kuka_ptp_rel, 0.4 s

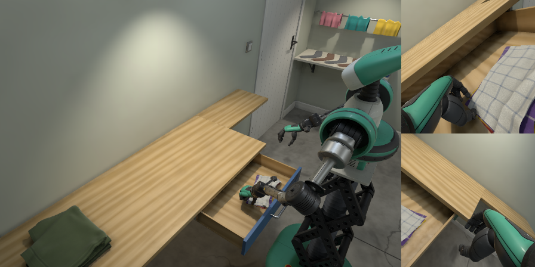R joints 11 67 -54 134 2 -54 75, 347 -157 922, 12 12 -98, 98 12 14, 37, tips 15 21 124, 21 73 126, 4 73 125, -12 73 122, -27 75 109. L joints 12 61 -60 100 15 -24 57, 353 237 757, -5 -13 -99, -97 22 1, 16, tips 15 -25 124, 15 -68 125, 6 -44 75, -9 -40 66, -21 -39 60. Torso joints 386. Base. Camera -80 1282 1924, 49 -67 -56, -80 -60 1

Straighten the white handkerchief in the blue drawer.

R: GRIP(37.3)
L: PTP_REL {A1 1.36, A2 -0.51, A3 -0.68, A4 -0.77, A5 1.37, A6 -0.13, A7 -1.05}
L: GRIP(0.6)
L: SET_thumb({thumb_x 1.5, thumb_y -19.5, thumb_z -5.6})
L: SET_index({index_x 2.6, index_y 20.0, index_z -5.7})
L: SET_middle({middle_x 0.3, middle_y 0.0, middle_z -3.4})
L: SET_ring({ring_x -1.0, ring_y 0.0, ring_z -3.1})
L: SET_little({little_x -0.3, little_y 0.0, little_z -3.1})
